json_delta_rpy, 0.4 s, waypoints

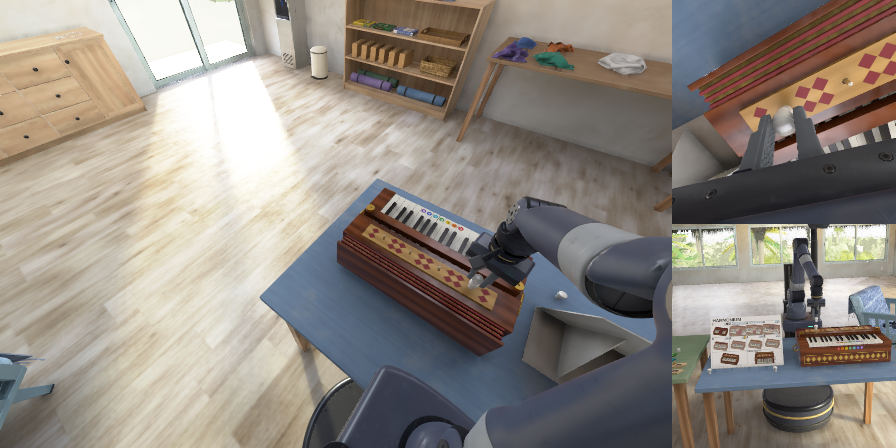R 428 88 227, 0 -1 -100, 18 98 -1, 22. Base. Camera 1 200 775, 50 38 -78, 61 -79 0

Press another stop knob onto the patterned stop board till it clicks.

{"arm": {"position": {"x": 19.7, "y": 58.4, "z": -1.9}, "rotation": {"roll": 0.2, "pitch": 0.2, "yaw": 7.1}, "grip": 0.00}, "base": {"forward": 0.0, "left": 0.1, "turn_left": 0.0}}
